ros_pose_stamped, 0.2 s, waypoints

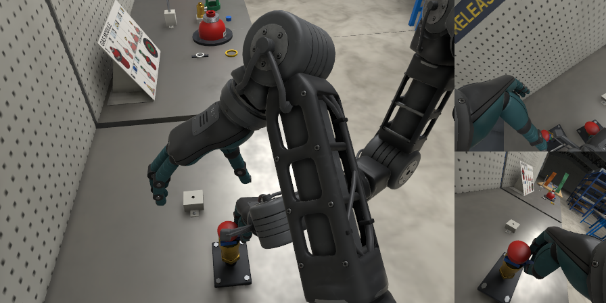R 446 -121 989, 14 -1 -99, 3 -100 2, 9, tips 14 35 124, 23 59 125, 6 59 125, -10 43 56. L 508 -12 1299, 0 0 -100, -100 0 0, 96, tips 15 12 123, 21 -106 124, 4 -106 125, -13 -107 122. Base. Camera 486 322 1669, -3 -73 -69, -100 8 -5
right_pose: {position: {x: 0.4457, y: -0.1212, z: 0.9890}, orientation: {x: 0.997, y: 0.016, z: 0.071, w: 0.008}}
right_gripper: {position: 0.0087}
right_thumb: {thumb_x: 0.0139, thumb_y: 0.0354, thumb_z: 0.1239}
right_index: {index_x: 0.0230, index_y: 0.0590, index_z: 0.1247}
right_middle: {middle_x: 0.0057, middle_y: 0.0592, middle_z: 0.1246}
right_ring: {ring_x: -0.0099, ring_y: 0.0431, ring_z: 0.0561}
left_pose: {position: {x: 0.5085, y: -0.0123, z: 1.2995}, orientation: {x: 0.707, y: -0.707, z: 0.000, w: 0.000}}
left_gripper: {position: 0.0960}
left_thumb: {thumb_x: 0.0151, thumb_y: 0.0120, thumb_z: 0.1231}
left_index: {index_x: 0.0211, index_y: -0.1057, index_z: 0.1242}
left_middle: {middle_x: 0.0040, middle_y: -0.1062, middle_z: 0.1253}
left_ring: {ring_x: -0.0125, ring_y: -0.1069, ring_z: 0.1216}
base: {forward: 0.0000, left: 0.0000, turn_left: 0.000}

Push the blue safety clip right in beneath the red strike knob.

right_pose: {position: {x: 0.4459, y: -0.1212, z: 0.9880}, orientation: {x: 0.997, y: 0.017, z: 0.072, w: 0.008}}
right_gripper: {position: 0.0000}
right_thumb: {thumb_x: 0.0144, thumb_y: 0.0374, thumb_z: 0.1235}
right_index: {index_x: 0.0230, index_y: 0.0585, index_z: 0.1243}
right_middle: {middle_x: 0.0057, middle_y: 0.0582, middle_z: 0.1241}
right_ring: {ring_x: -0.0099, ring_y: 0.0432, ring_z: 0.0561}
left_pose: {position: {x: 0.5086, y: -0.0122, z: 1.2996}, orientation: {x: 0.707, y: -0.707, z: 0.000, w: 0.000}}
